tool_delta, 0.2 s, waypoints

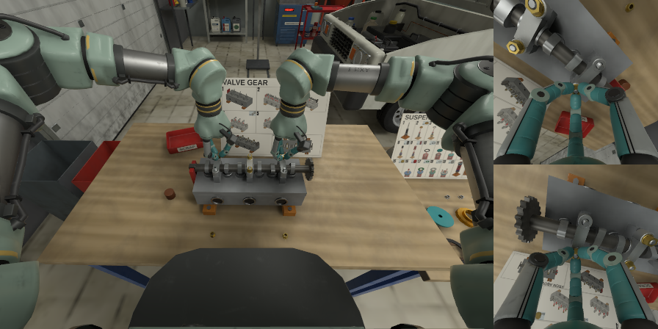R 110 400 399, 0 100 0, -96 0 27, 8, tips 0 -12 147, 10 6 146, -11 6 147. L -90 400 402, 0 100 0, -35 0 -94, 8, tips 0 12 146, 10 -6 147, -11 -6 146. Base. Head 0 48. Camera 1415, 0 75 67, 100 0 0

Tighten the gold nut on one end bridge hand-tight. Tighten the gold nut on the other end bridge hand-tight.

R500500499500500500492t500507497i494496497m508494496 L500501500500500500492t500494497i491506494m509505495 B500500500 E500499
